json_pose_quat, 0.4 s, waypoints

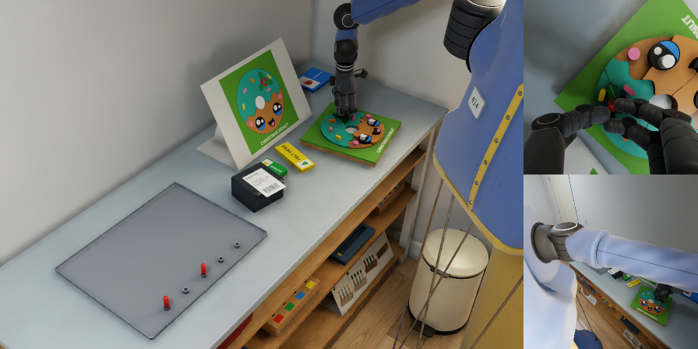R 148 -821 50, -5 -4 -100, -2 100 -4, 0, tips 0 -13 159, 15 15 161, -15 1 155. Camera 851 949 1276, -18 -76 -63, -98 22 1
{"arm": {"position": [0.148, -0.821, 0.050], "rotation": [0.025, 0.010, -0.999, 0.020], "gripper": 0.000, "thumb": [0.000, -0.013, 0.159], "index": [0.015, 0.015, 0.161], "middle": [-0.015, 0.001, 0.155]}}

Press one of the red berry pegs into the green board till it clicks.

{"arm": {"position": [0.148, -0.822, 0.042], "rotation": [0.024, 0.010, -0.999, 0.021], "thumb": [0.000, 0.001, 0.150], "index": [0.015, -0.003, 0.152], "middle": [-0.015, -0.002, 0.153]}}
